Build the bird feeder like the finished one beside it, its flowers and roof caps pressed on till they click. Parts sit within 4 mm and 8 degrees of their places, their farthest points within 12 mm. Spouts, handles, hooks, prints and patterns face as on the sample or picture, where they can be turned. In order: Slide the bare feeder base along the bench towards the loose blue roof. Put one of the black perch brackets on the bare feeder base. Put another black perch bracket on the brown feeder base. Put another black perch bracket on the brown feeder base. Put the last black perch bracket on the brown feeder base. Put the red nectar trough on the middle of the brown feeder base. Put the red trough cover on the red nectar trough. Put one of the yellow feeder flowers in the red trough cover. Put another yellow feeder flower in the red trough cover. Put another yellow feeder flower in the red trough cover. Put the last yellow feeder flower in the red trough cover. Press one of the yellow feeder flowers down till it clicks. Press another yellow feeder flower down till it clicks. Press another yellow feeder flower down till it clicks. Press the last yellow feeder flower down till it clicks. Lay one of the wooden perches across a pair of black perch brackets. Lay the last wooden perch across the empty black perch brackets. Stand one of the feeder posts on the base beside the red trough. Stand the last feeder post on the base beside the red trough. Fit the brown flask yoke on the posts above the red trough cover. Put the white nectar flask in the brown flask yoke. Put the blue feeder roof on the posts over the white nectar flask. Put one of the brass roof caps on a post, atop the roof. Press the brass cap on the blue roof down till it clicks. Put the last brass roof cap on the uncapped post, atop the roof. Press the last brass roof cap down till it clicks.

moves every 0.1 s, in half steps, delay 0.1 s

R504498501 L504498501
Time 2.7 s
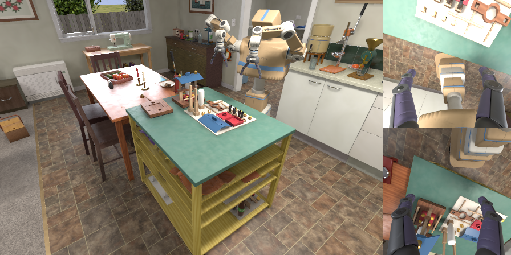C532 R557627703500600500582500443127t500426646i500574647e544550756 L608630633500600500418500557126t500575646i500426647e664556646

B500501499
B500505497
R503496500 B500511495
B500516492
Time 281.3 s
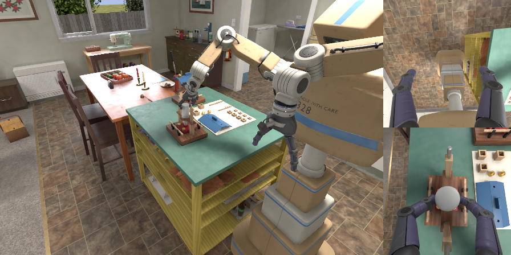C532 R489646538473585545587501550041t500471646i500529646e542547526 L562609380500600500447500585126t500575646i500426647e623530372

R504506500
R504508500499500497500
R502508501499500497500
R502508501
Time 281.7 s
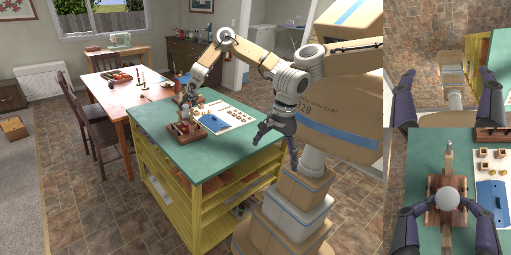C532 R489648538475586544587500550041t500471646i500529646e541549526 L562609380500600500447500585126t500575646i500426647e623530372

R504506500498500499500
R504506500
R502508501
R500508500
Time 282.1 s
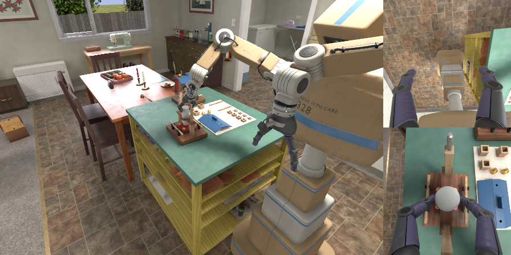C532 R489651539475587543587500550041t500471646i500529646e540550526 L562609380500600500447500585126t500575646i500426647e623530372

hold
R504496500
R504496500
hold
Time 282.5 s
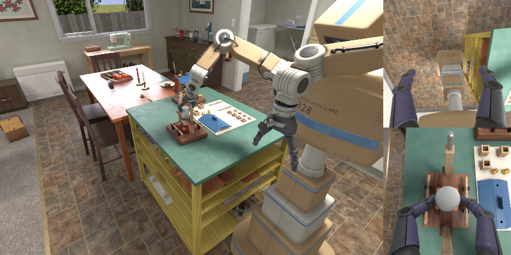C532 R488651539475587543587500550041t500472646i500529646e540551526 L562609380500600500447500585126t500575646i500426647e623531372

hold
hold
hold
Rt500506499i500491499
R503498499t500501500i500499500
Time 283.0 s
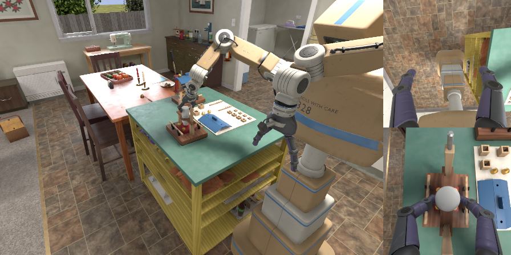C532 R488651539475587543587500550042t500471646i500530646e540551526 L562609380500600500447500585126t500575646i500426647e623530372

Rt500498500i500502500
Rt500496500i500504500
R504494500t500493500i500505500
R505490498
R511480489
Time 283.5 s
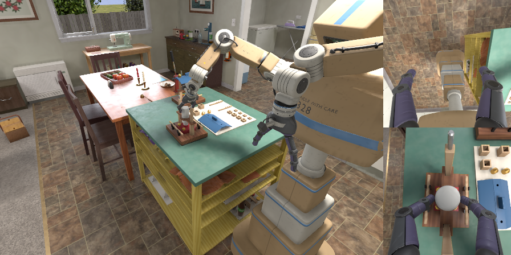C532 R488651539475587543587500550052t500466646i500534646e540551526 L562609380500600500447500585126t500575646i500426647e623530372

R515468478
R519460473
R519460473
R513472484
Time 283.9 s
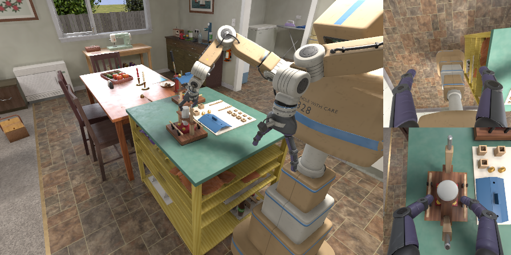C532 R491645534475587543587500550056t500464646i500536646e542547525 L562609380500600500447500585126t500575646i500426647e623530372

hold
hold
hold
R513482505498500499500t500506500i500494500
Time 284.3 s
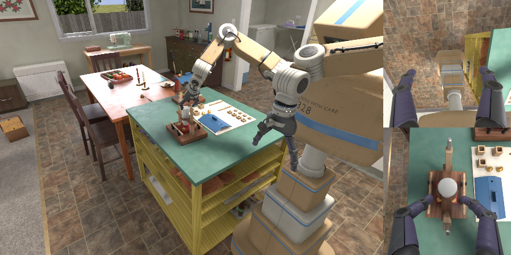C532 R492643533475587543587500550056t500464646i500536646e543545524 L562609380500600500447500585126t500575646i500426647e623531372

R526470515497498497500t500512500i500488500
R550476532495498496500t500508500i500492500
R569494549493500495500i500494499
R580512558491500496500t500503500i500496500
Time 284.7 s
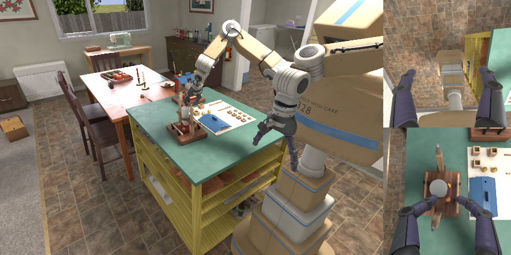C532 R499640538477588540586500551038t500473646i500527647e548542531 L562609380500600500447500585126t500575646i500426647e623530372

R584526559491498494500t500504499i500495499
R584538559491498494500t500502500i500498500
R583544556490498494500t500504499i500495499
R582550554490498492500t500499501i500501501e549506539
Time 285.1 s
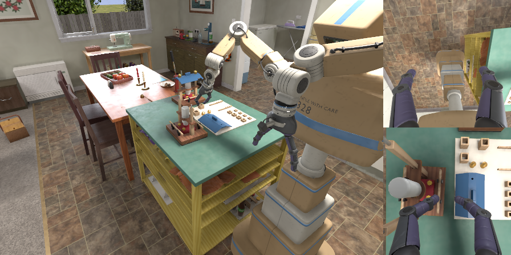C532 R515647550479592533585501552031t500476645i500523646e561545549 L562609380500600500447500585126t500575646i500426647e623531372

R580556553492498493500t500499501i500501501
R574562553492498493500
R565568547491498494500
R551566535491498494500
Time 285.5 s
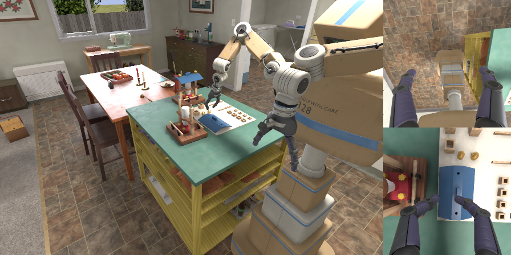C532 R531660561483595526584500554031t500476646i500523647e570547556 L562609380500600500447500585126t500575646i500426647e623531372

R535558525493500495500
R521546513495500496500
R511530504
R506514500
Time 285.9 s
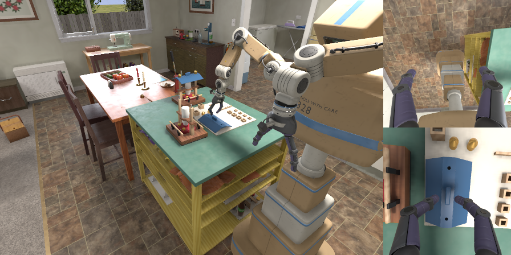C532 R537672565486597522584500554031t500476646i500523647e570553559 L562609380500600500447500585126t500575646i500426647e623531372

R503506499
hold
hold
hold
R504512500t500506500i500495500
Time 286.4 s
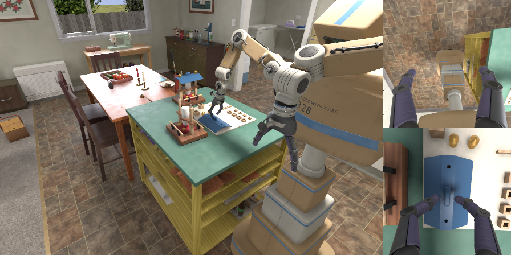C532 R537674565486597522584500554031t500476646i500523647e569555560 L562609380500600500447500585126t500575646i500426647e623531372

R506526500499502502500
R506530500t500506500i500495500
R504522501t500506500i500495500
R504512500t500506500i500495500
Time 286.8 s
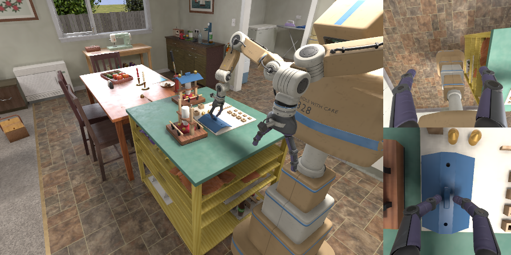C532 R537678565486597522584500554021t500481646i500519647e568559560 L562609380500600500447500585126t500575646i500426647e623531372

R503504499t500506500i500495500
Rt500500499i500494500
R503498499t500502499i500498499
Rt500508497i500490496
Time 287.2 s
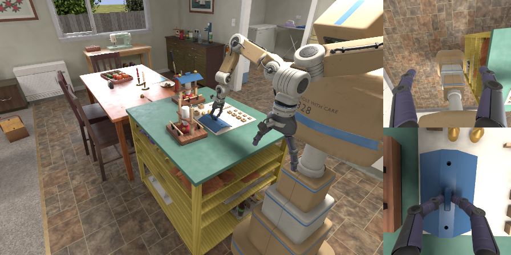C532 R537681565486597522584500554012t500486646i500514647e567561561 L562609380500600500447500585126t500575646i500426647e623531372

Rt500516494i500482491
Rt500518491i500476487
Rt500517492i500475487
R503494499
R501484498
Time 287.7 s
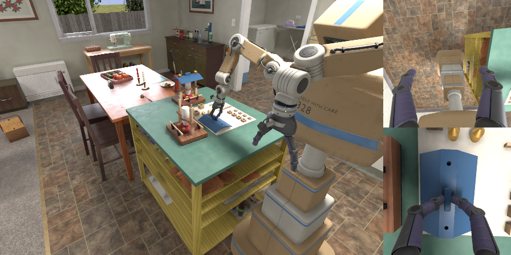C532 R537681565486597522584500554008t500489646i500513646e567561561 L562609380500600500447500585126t500575646i500426647e623531372

R497468497500500500500
R486442492
R476416490
R471400491
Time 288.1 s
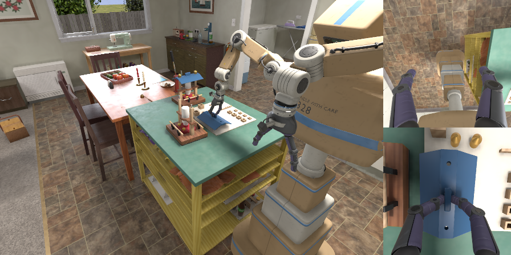C532 R535673564486597522584500554008t500489646i500513646e568556560 L562609380500600500447500585126t500575646i500426647e623531372

R472392493500502500500
R470388495
R466390493
R461392491
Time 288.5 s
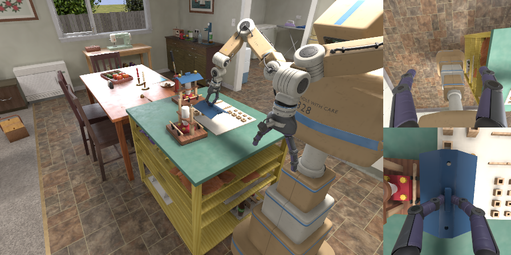C532 R528650563486597522585500553008t500489646i500513646e574543556 L562609380500600500447500585126t500575646i500426647e623531372

R456394485500502500500
R449400478
R438408471
R429426461
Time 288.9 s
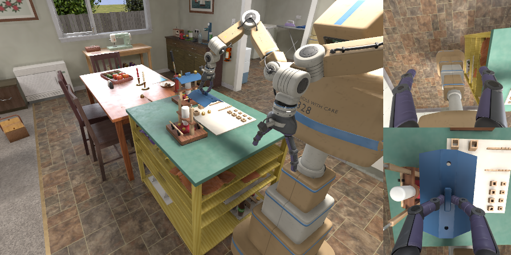C532 R517629559486597522585500552008t500489646i500513646e576533549 L562609380500600500447500585126t500575646i500426647e623531372

R421442449e436498455
R416468441e423514455
R417490437499502502500
R428508442
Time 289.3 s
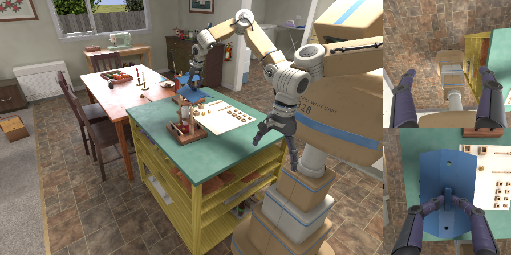C532 R500620548487597522586500552008t500489646i500513646e564531539 L562609380500600500447500585126t500575646i500426647e623530372

R444514450
R464516466
R483512483
R496506494
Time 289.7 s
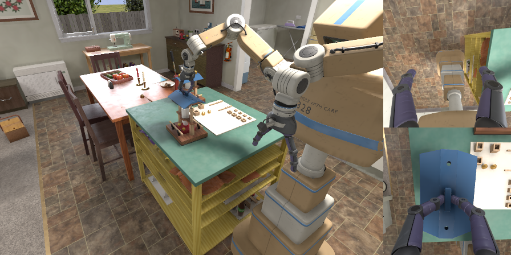C532 R489624540487597522586500551008t500489646i500513646e552535529 L562610380500600500447500585126t500575646i500426647e623530372

R501502498
hold
hold
hold
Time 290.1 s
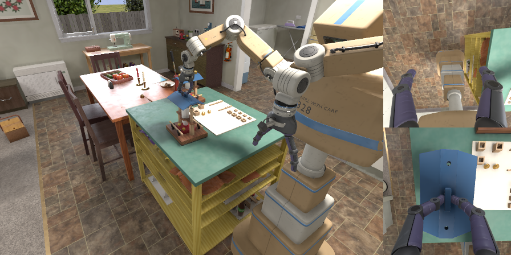C532 R488625539486597522586500551008t500489646i500513646e551536529 L562609380500600500447500585126t500575646i500426647e623530372

hold
R504496500
R504498500501500498500
R504502500
R504504500501502498500
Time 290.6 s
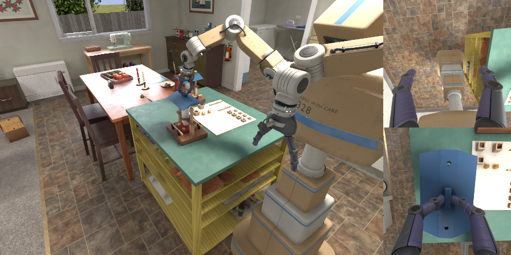C532 R488625539487597522586500551008t500489646i500513646e551536528 L562609380500600500447500585126t500575646i500426647e623530372

R506506500
R504508500
R504508500
R504506500
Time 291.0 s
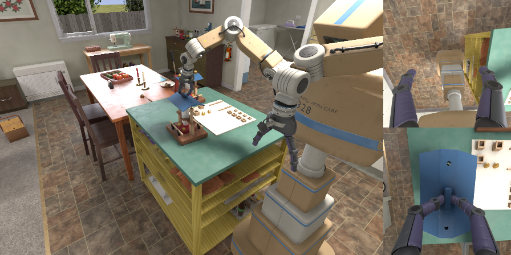C532 R488628539488597523586499550008t500489646i500513646e550538528 L562609380500600500447500585126t500575646i500426647e623530372

R504506500
R504506500
hold
hold
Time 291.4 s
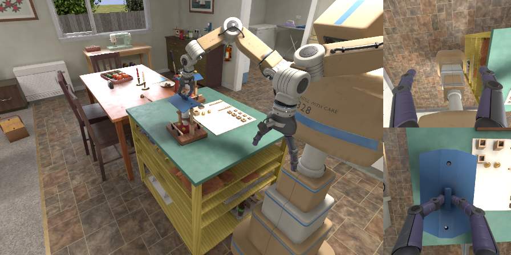C532 R488630539488597523586499550008t500489646i500513646e549539529 L562609380500600500447500585126t500575646i500426647e623530372

hold
R503500499
R503506499
R503510499
R503508499
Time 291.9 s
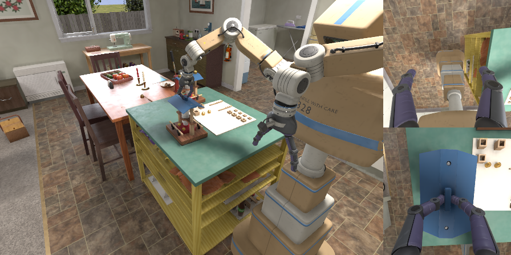C532 R488631539488597523586499550008t500489646i500513646e548539529 L562609380500600500447500585126t500575646i500426647e623530372

R504506500
R504504500
hold
hold
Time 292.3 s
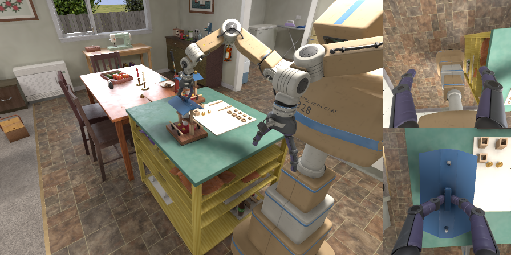C532 R488633539488597523586499550008t500489645i500513646e548540529 L562609380500600500447500585126t500575646i500426647e623530372

R504500500t500512495i500480491
Rt500504498i500493497
Rt500499500i500501500
Rt500497500i500503500
R504498500t500495500i500505500
R503492499t500482500i500517500
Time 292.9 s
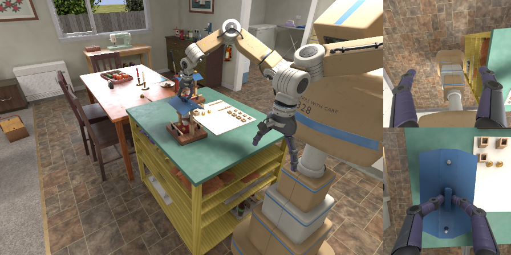C532 R488634539488597523586499550013t500486646i500515646e548541529 L562609380500600500447500585126t500575646i500426647e623530372

R504482500i500515500
R504470500t500489500i500510500
R507452505
R513438516500496500500
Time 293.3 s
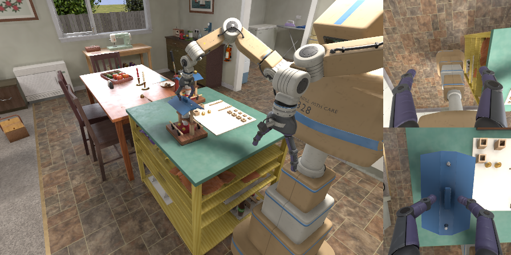C532 R488630540488597523586499551044t500470646i500530647e549539529 L562609380500600500447500585126t500575646i500426647e623530372

R529456546500490500500
R546486579500488500500
R552518592500486500500
R554538592502486501500
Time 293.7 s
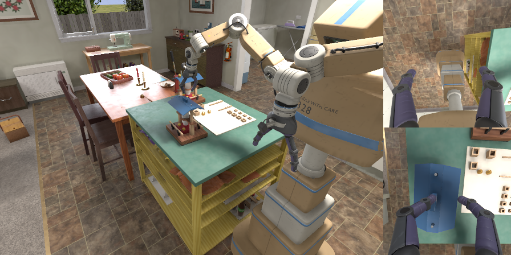C532 R494624551486597521583499556044t500469646i500530647e556535535 L562609380500600500447500585126t500575646i500426647e623530372

R550550584502486501500
R549556582500486500500
R548560579500486500500
R546564579502486501500
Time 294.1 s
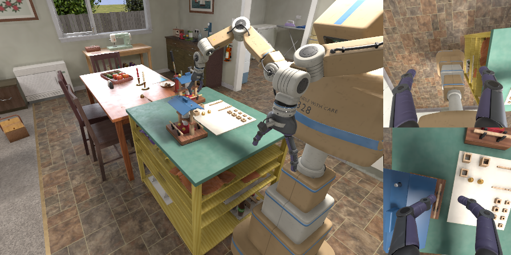C532 R504635569484597519576500565044t500469646i500530647e565540548 L562609380500600500447500585126t500575646i500426647e623531372

R545570576502486501500
R541572570502486501500
R540576567502486501500
R538580562502486501500
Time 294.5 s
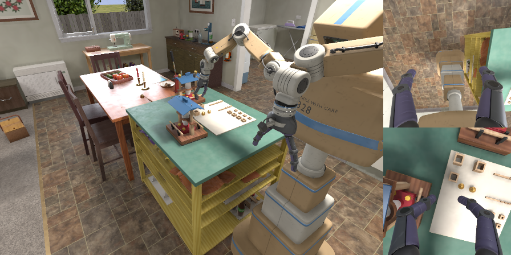C532 R512651585482597518569500573044t500469646i500530647e569548556 L562609380500600500447500585126t500575646i500426647e623531372

R534586556499486502500
R528588548499486502500
R523582535502486501500
R516570519502490501500
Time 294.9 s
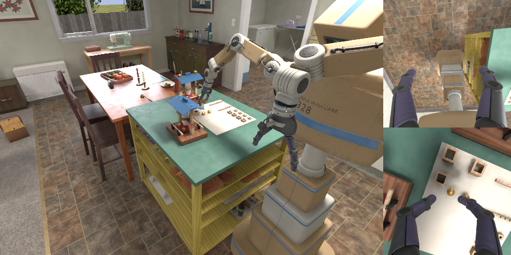C532 R518670596480597515561500579044t500469646i500530647e568560561 L562609380500600500447500585126t500575646i500426647e623531372

R510550508502494501500
R506532502
R504514500501498503500
R503506499
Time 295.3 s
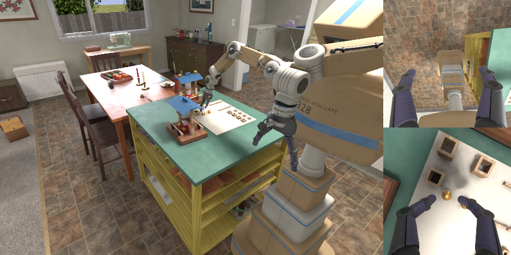C532 R519680598479597515557500582044t500469646i500530647e565570562 L562609380500600500447500585126t500575646i500426647e623531372

R503500499500500500500
hold
R503496499
hold
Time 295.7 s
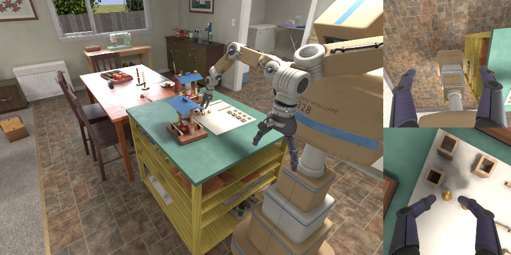C532 R519681598479597515557500582044t500469646i500530647e565571562 L562609380500600500447500585126t500575646i500426647e623531372

R503498499t500505500i500495500
R503514499
R503528499t500505500i500495500
R503532499t500505500i500495500
R504524500t500505500i500495500
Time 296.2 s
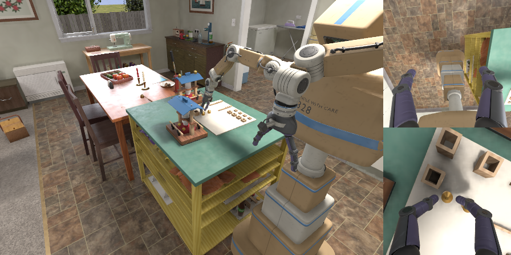C532 R519685598479597515557500582034t500475646i500525647e564574562 L562609380500600500447500585126t500575646i500426647e623531372

R504514500t500505500i500495500
R504506500t500505500i500495500
R503500499t500505500i500495500
R503498499t500504499i500493498
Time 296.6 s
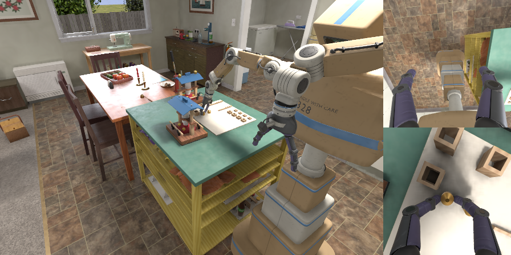C532 R519689598479597515557500582024t500480646i500520647e563578562 L562609380500600500447500585126t500575646i500426647e623531372

Rt500514494i500478491
Rt500523489i500466482
Rt500525487i500463479
Rt500525487i500463479
R503494499t500520492i500470486
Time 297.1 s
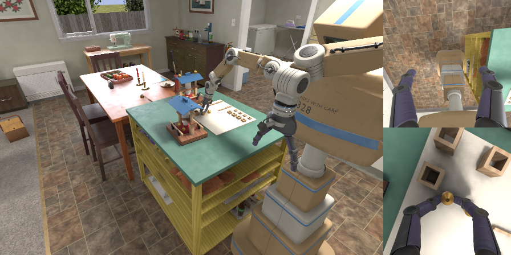C532 R519689598479597515557500582020t500483645i500518646e563578562 L562609380500600500447500585126t500575646i500426647e623531372

R503482499t500513495i500478491
R503464499t500510496i500482493
R501436496t500511496
R497414490500498500500
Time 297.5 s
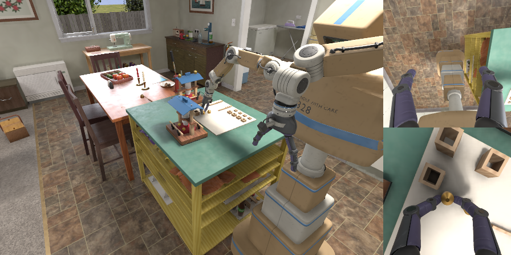C532 R519686598479597515557500582021t500482646i500519646e564575562 L562609380500600500447500585126t500575646i500426647e623531372

R490398481500496500500t500515494i500478491
R485394473t500518493i500475489e520432493
R475394464500496500500t500520491i500471486
R468400457t500522490i500468484
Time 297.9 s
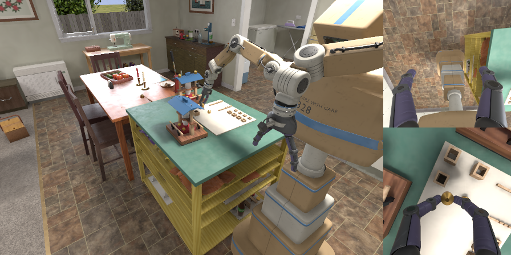C532 R517667595479597515556499583020t500482646i500518646e568560561 L562609380500600500447500585126t500575646i500426647e623531372

R462406449498496499500t500524488i500465481
R458414443t500525488i500463480
R454420437498498499500
R451426433499496502500
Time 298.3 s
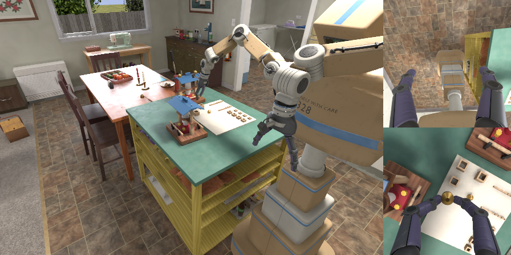C532 R509648585478597514554500584019t500483645i500518646e569548556 L562609380500600500447500585126t500575646i500426647e623531372

R448434430
R447438427500498500500
R442444423498496499500
R442454423
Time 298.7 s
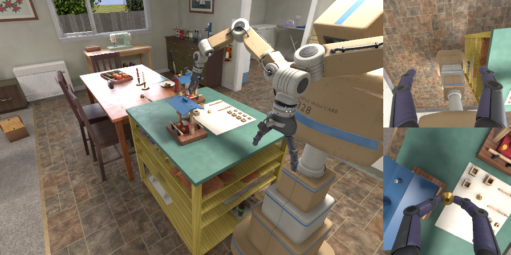C532 R497634570478597514552500585019t500483645i500518646e564541549 L562609380500600500447500585126t500575646i500426647e623531372

R450466431
R461478441499498502500
R474492462
R487504478
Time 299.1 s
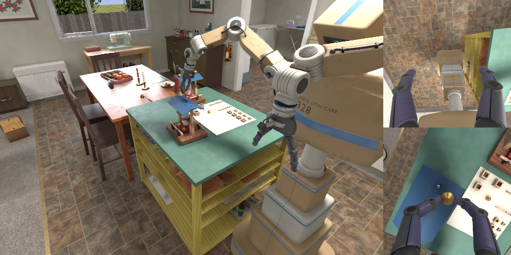C532 R486627556478597513551500586019t500483645i500518646e556539539 L562610380500600500447500585126t500575646i500426647e623530372

R497506492
R503504499
hold
hold
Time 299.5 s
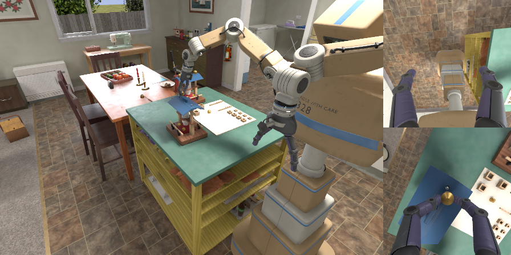C532 R484629553477597513550500586019t500483645i500518646e554540538 L562609380500600500447500585126t500575646i500426647e623530372

hold
R497496503
R489496506500498500500
R486498507
